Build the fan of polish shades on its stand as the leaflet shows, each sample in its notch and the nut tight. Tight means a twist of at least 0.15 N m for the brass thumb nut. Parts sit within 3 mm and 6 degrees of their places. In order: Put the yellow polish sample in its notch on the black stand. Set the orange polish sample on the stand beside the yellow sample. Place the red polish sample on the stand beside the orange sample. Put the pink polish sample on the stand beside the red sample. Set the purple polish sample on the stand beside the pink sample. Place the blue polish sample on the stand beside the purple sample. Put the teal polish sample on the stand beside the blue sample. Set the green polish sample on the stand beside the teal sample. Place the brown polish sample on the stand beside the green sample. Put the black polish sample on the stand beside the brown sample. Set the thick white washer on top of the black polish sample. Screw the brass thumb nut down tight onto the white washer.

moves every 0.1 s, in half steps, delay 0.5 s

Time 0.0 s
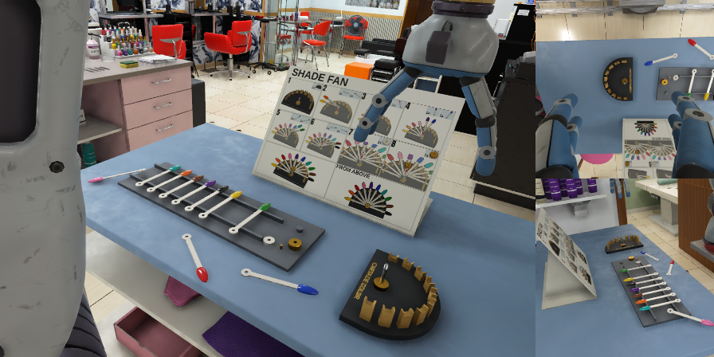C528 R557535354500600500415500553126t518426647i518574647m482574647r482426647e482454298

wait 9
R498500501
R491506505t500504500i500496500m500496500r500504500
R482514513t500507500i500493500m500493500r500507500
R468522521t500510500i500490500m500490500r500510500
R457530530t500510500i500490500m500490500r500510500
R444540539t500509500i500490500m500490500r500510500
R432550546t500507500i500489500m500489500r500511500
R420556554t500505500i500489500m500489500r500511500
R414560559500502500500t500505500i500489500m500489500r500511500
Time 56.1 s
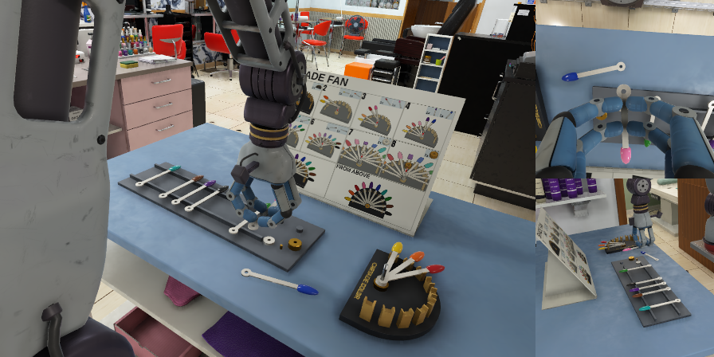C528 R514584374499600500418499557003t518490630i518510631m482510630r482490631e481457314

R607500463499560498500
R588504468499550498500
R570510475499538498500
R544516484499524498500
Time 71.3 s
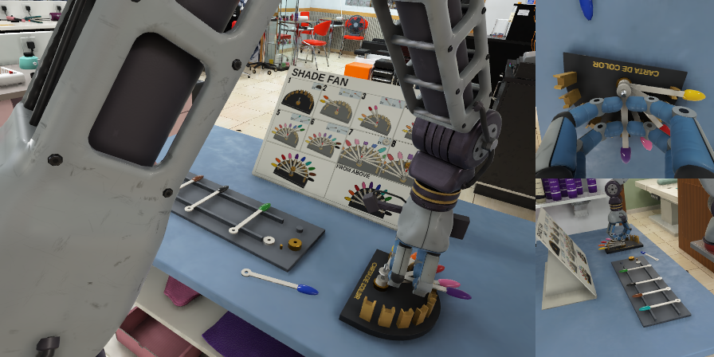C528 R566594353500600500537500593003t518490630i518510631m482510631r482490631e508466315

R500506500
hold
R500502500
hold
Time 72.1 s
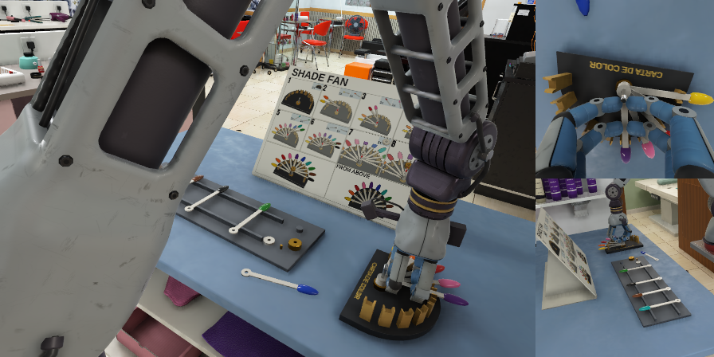C528 R566597353500600500537500593003t518490630i518510631m482510631r482490631e509467316

Rt500499500i500501500m500501500r500499500
hold
Rt500498500i500502500m500502500r500498500
Rt500498500i500502500m500502500r500498500
Rt500496500i500505500m500504500r500496500
Ri500504500
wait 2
R500498500
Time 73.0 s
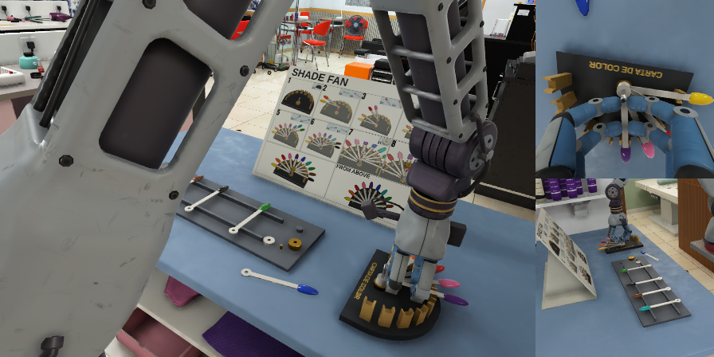C528 R566597353500600500537500593006t518488630i518511631m482511631r482488631e509467316

R500492500
R500484500
R500478500
R500470500
R500464500
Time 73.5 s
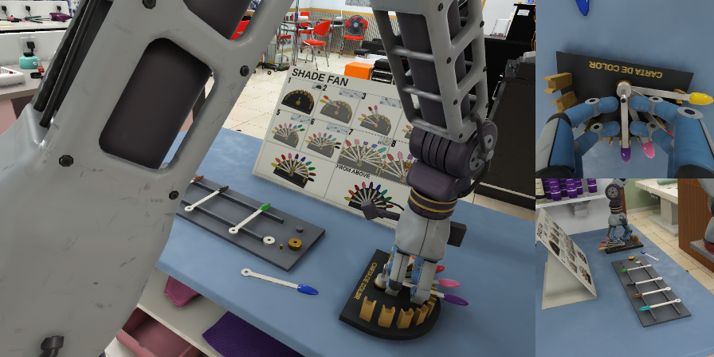C528 R566597353500600500537500593013t518485630i518515631m482514631r482485631e509467316

R500460500
R500458500
R500466500
hold
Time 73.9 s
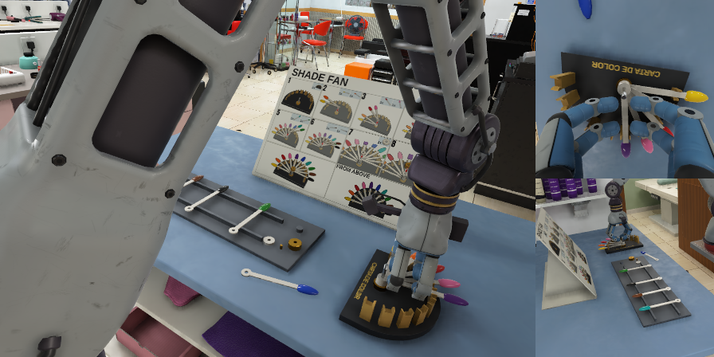C528 R566593353500600500537500593013t518485630i518515631m482514631r482485631e507465314

hold
hold
hold
Rt500500501
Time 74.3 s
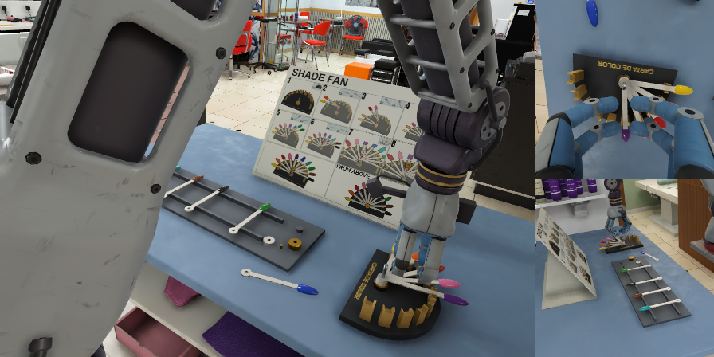C528 R566585353500600500537500593013t518485630i518515631m482514631r482485631e503463311

Rt500493507i500507506m500507506r500494506
Rt500477515i500525516m500525516r500475516
Rt500456517i500540517m500541517r500460517
Rt500453510i500547510m500547510r500453510
hold
Rt500481498i500522498m500522498r500478498
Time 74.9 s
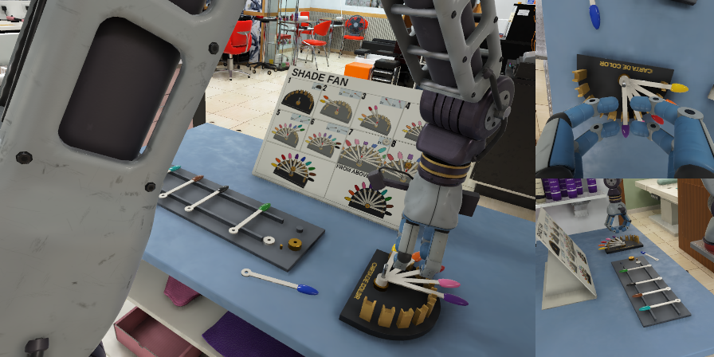C528 R566584353500600500537500593014t518485631i518515631m482514631r482485631e503463311

Rt500492498
hold
R497500500t500502499i500499499m500499499r500500499
R486500502t500506500i500494500m500494500r500505500
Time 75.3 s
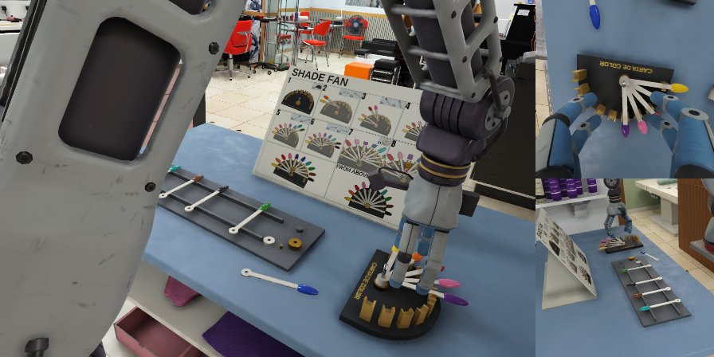C528 R566584353500600500537500593105t518438649i518559649m482559649r482441649e503463311

R473500505t500509500i500491500m500491500r500508500
R451500507500498500500t500510500i500490500m500490500r500510500
R434500508501496502500t500509500i500490500m500490500r500510500
R414498512501496502500t500507499i500490499m500489499r500510499
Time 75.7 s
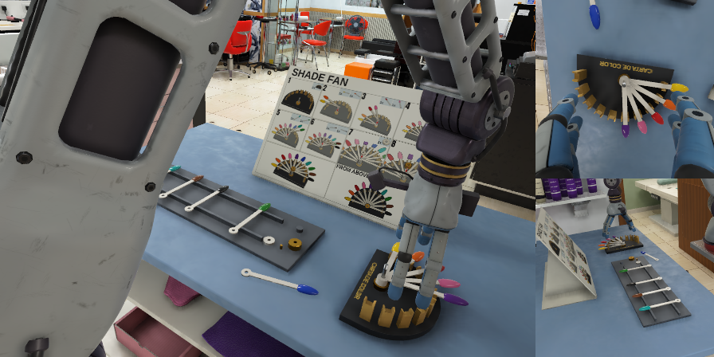C528 R566584353500600500537500593126t519426647i518574647m482574647r482426647e503463311

R395500515498496501500t500505499i500489499m500489499r500510499
R379500517500496500500t500505500i500489500m500489500r500510500
R372502518500494500500t500506500i500489500m500489500r500510500
R378504516t500508500i500489500m500489500r500511500
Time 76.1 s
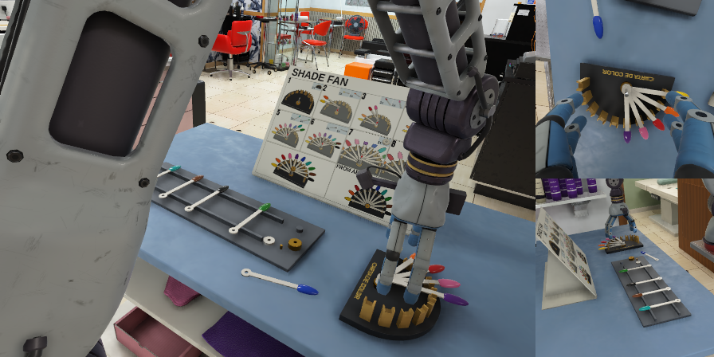C528 R558584354500600500536500593109t518437647i518563647m482563647r482437647e497460310

R391510516500496503500t500508500i500488500m500488500r500511500
R418524511500496503500t500509500i500488500m500488500r500511500
R444538508t500509500i500488500m500488500r500512500
R473540505501498502500t500509500i500488500m500488500r500512500
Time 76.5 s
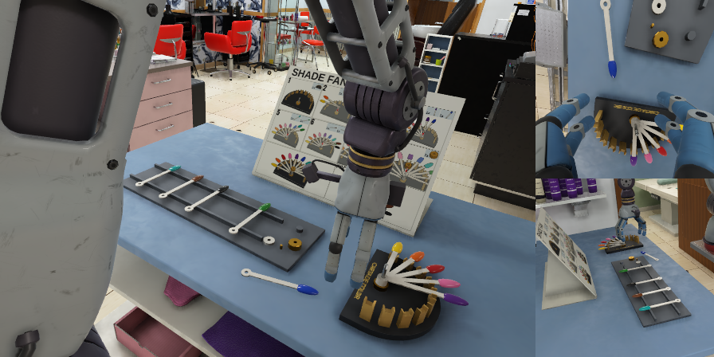C528 R536584357501600500533500594089t518445646i518550646m482550646r482449647e484456307

R490532503t500508500i500488500m500488500r500512500
R499518498t500509500i500488500m500488500r500512500
R500506500t500510500i500488500m500488500r500512500
Rt500511500i500495500m500495500r500512500
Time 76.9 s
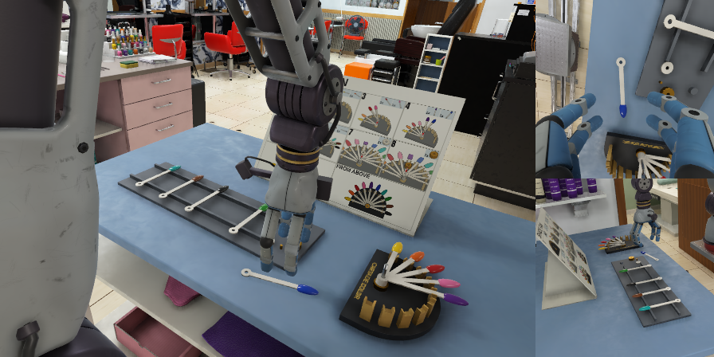C528 R515587360500600499530500595065t518455646i518536647m482536646r482461647e478455307

Rt500511500i500495500m500495500r500506500
Rt500511500i500496500m500497500r500505500
Rt500508500i500499500m500499500r500501500
Rt500506498i500489496m500489496r500512496
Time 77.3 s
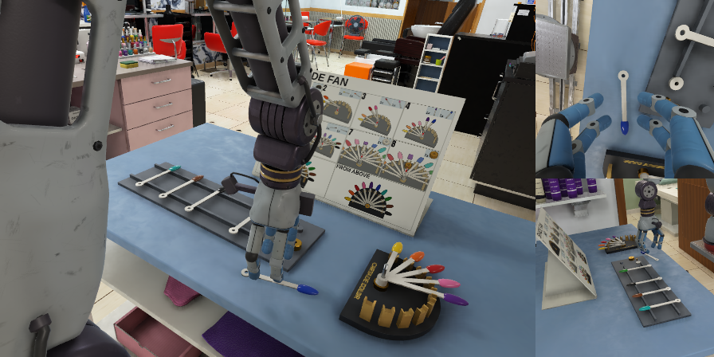C528 R513593360500600500530500595040t518466646i518522647m482522647r482475647e480456310

Rt500501500i500499500m500499500r500501500
Rt500503500
Rt500505499i500494498m500495498r500506498
Rt500514494i500481491m500481491r500519490
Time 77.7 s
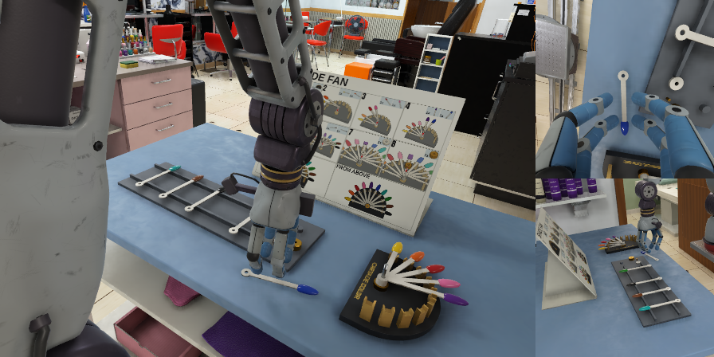C528 R513593360500600500530500595020t518480647i518516647m482516647r482484647e480456310

Rt500500501i500502501m500502501r500498501
hold
Rt500495503r500491503
R499502498
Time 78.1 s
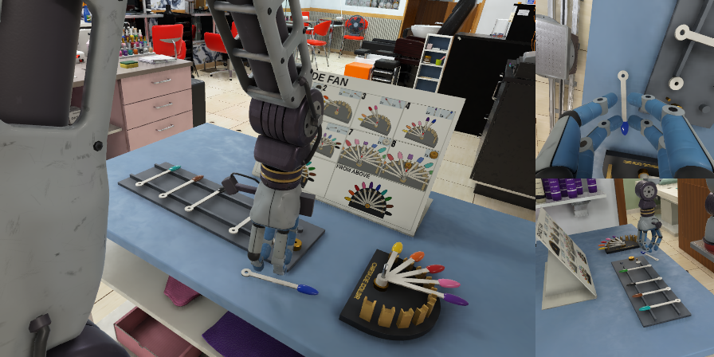C528 R513593360500600500530500595013t518484646i518513646m482514646r482487646e480456310

R499512498r500498500
R496520498
R497526500
R497526500
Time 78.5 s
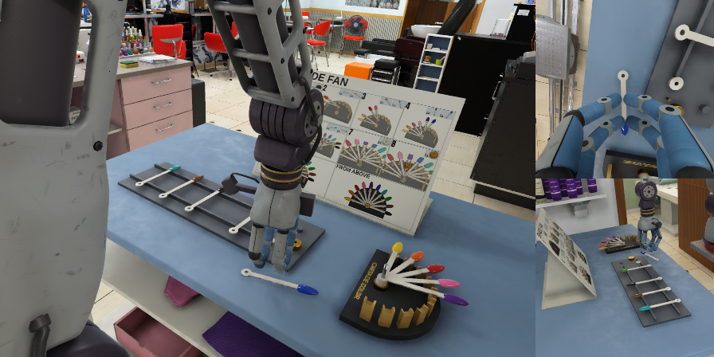C528 R513593360500600500530500596009t518486646i518511646m482512646r482488646e480456310

R500524500
R499520498
R500514500
R500508500
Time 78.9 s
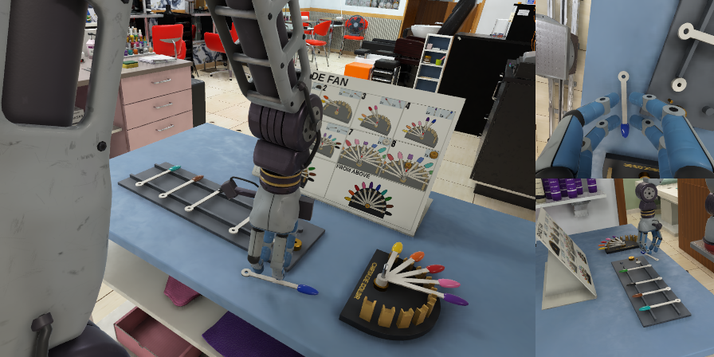C528 R512595360500600500530500595012t518486647i518514647m482515647r482486646e482457313

R500506500
hold
Ri500501500
hold
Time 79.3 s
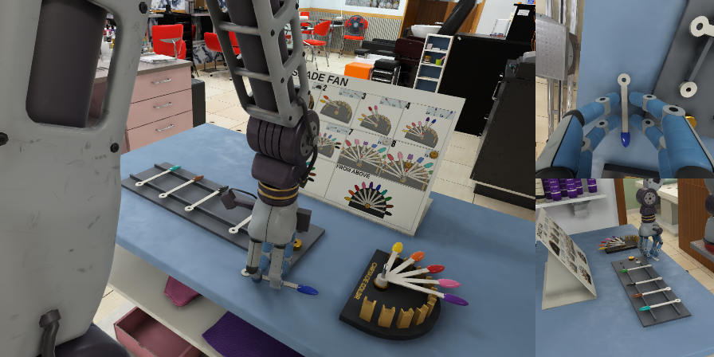C528 R512600360500600500530500595012t518486647i518514647m482514647r482486646e484458316

Rt500502500i500499500m500499500r500501500
Rt500505500i500496500m500496500r500504500
hold
Rt500505500i500496500m500496500r500504500
Rt500505500i500496500m500496500r500504500
Rt500505500i500496500m500496500r500504500
Rt500505500i500496500m500496500r500504500
R501504502t500504500i500495500m500496500r500504500
Rt500502499i500498499m500498499r500501499
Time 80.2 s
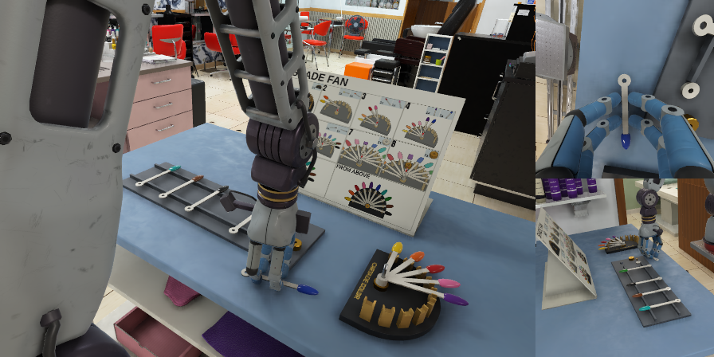C528 R512600360500600500530500596006t518489647i518511646m482511646r482488646e484458316

R500506500t500512494i500484492m500484492r500516492
Rt500521489i500472483m500473484r500528484
Rt500525486i500466478m500467479r500533479
Rt500523486
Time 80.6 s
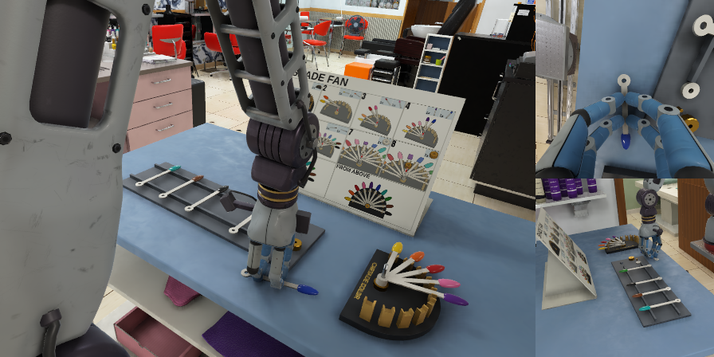C528 R512600360499600500530500596000t518493647i518508647m482508647r482492647e484458316

hold
Rr500533478
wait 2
R500498500
R500496500
R500488500
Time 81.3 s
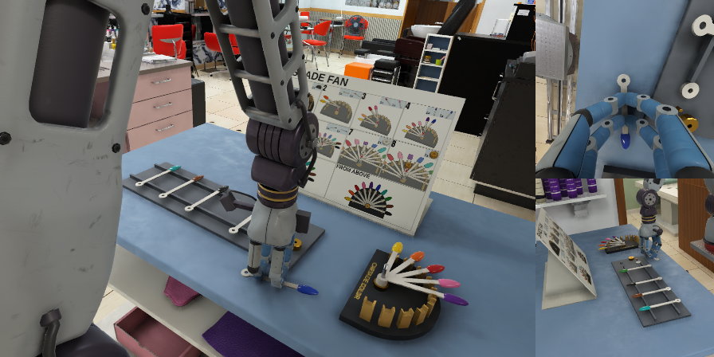C528 R512600360500600500530500596000t518496646i518506646m482506646r482493646e483458316

R500478500
R500458500
R504442499500502500500
R526428494500506500500
R554428489500512500500
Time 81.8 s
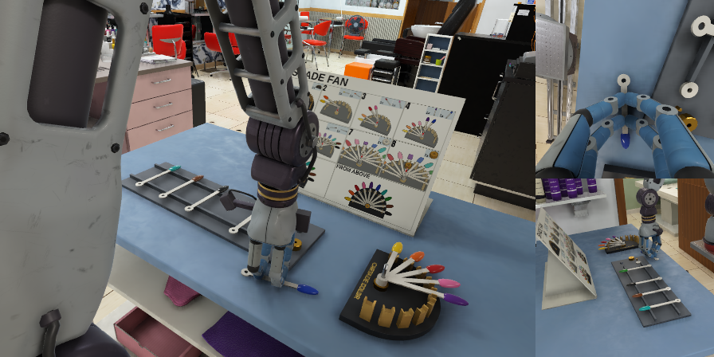C528 R512599360500600500530500596000t518496646i518506646m482506646r482493646e483458315

R588448481500520500500
R616474476498526501500
R632490474498530501500
R632494474499530498500
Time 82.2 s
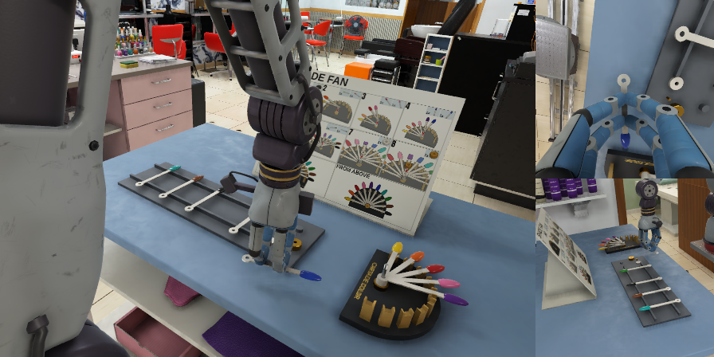C528 R514588360500600500531500595000t518496646i518506646m482506646r482493646e478455307

R623494473499528498500
R611496478499526498500
R594502482499522498500
R574508485499516498500
